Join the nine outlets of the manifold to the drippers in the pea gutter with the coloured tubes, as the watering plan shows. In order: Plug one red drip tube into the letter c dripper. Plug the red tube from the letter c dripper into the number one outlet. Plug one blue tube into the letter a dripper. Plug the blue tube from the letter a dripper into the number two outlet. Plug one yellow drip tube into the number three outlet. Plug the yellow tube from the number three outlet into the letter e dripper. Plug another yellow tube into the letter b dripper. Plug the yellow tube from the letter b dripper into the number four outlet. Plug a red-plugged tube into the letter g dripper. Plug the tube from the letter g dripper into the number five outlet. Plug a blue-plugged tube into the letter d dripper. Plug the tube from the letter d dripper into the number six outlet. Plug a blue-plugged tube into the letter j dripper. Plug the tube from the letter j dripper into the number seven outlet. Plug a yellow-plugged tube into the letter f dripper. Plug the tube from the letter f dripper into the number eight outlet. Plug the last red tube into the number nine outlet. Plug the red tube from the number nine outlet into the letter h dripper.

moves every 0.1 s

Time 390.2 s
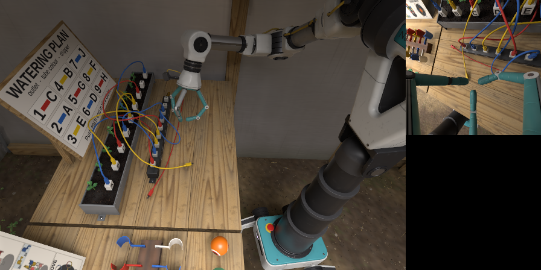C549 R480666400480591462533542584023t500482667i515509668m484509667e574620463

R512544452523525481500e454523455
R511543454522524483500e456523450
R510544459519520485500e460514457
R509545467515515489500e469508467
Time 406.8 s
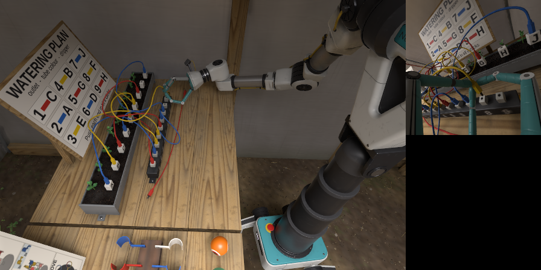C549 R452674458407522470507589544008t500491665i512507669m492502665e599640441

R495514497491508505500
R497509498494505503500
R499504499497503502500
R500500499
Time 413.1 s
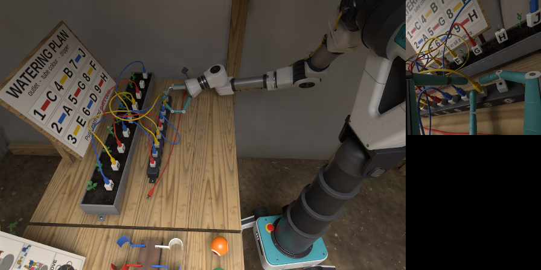C549 R451684454409536477521584550027t500481667i517510668m483509667e601638445

R519492504
R527488506
R533485508501499500500t500502500i498499500m502500500
R538482511508494498500t500503498i497498498m503499499
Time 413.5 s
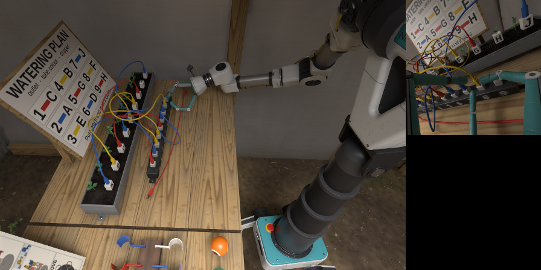C549 R458681456410536477521584550026t500480668i517510668m483510667e608636447

R539481514516488495500t500502500i499499500m502499501
R531481519527479491500
R521484520534472486500m500500501e491435568
R511486522539466483500e469424572
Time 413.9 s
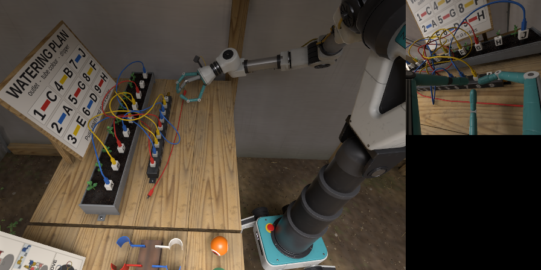C549 R469676461417549472516569571023t500482668i516509668m485509668e614622462

R506489523541464480500
R503491525542463479500
R503493527541464478500
R504499533535467477500
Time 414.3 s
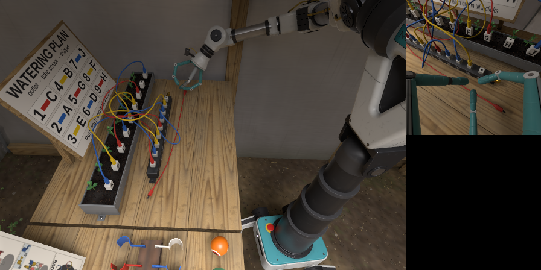C549 R472676468442577472493530595023t500482668i516509668m485509668e600597482

R505507540529471477500e440463512
R506515544523477476500e446499495
R506520543519480476500e448524483
R505525535516484476500e447535475
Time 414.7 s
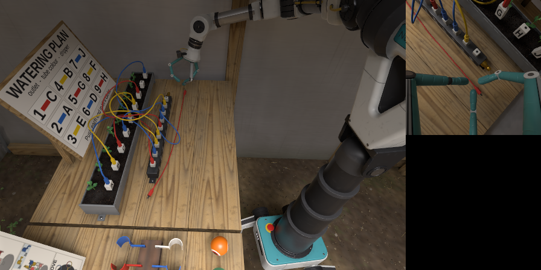C549 R474681480467593482472508596023t500482668i516509668m485509668e583590484

R504531526515487478500e446533473
R503534517513489480500
R502534510512492484500
R501527505509494488500
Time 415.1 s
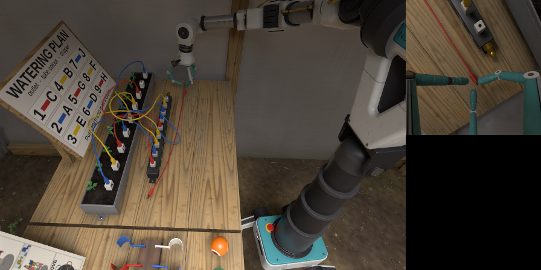C549 R477692491494600495459502591023t500482668i516509668m485509668e568598476

R501516502
R501507500
hold
hold
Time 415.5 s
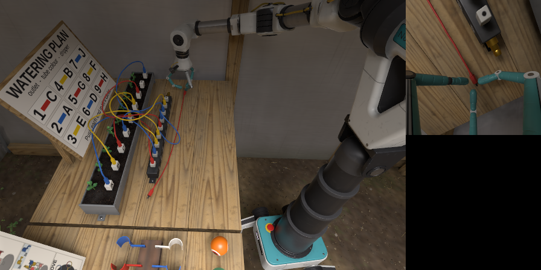C549 R478697492500600499456501590023t500482668i516509668m485509668e563600473

hold
R502506497501503500500
R503514496501505500500
R504519495501505500500
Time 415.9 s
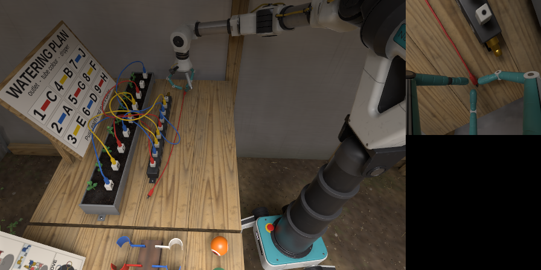C549 R478699491500600500458500591023t500482668i516509668m485509668e563601473

R503520496500504501500
R503517497500503501500
R503514498
R502508499
